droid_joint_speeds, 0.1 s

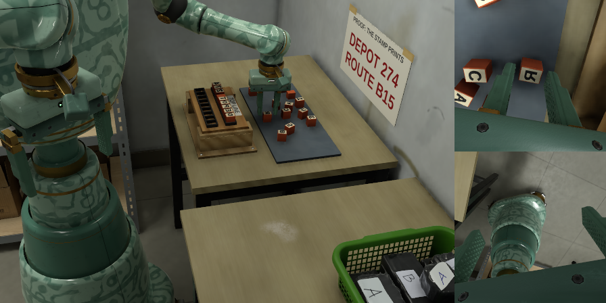R joints 102 46 -99 115 -118 103 -144, 411 -192 355, 0 0 -100, 0 -100 0, 110. L joints -20 32 25 91 68 -98 -35, 220 535 35, 0 0 -100, -69 -72 0, 34. Torso joints 430. Base. Camera 906 -446 760, -52 61 -59, 75 66 2

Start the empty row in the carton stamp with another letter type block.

[0.00, 0.00, 0.00, 0.01, 0.00, 0.00, 0.00, 0.00, 0.00, -0.04, 0.00, -0.05, -0.10, 0.17, -0.11, 1.00, 0.000, 0.000, 0.000, 0.00]
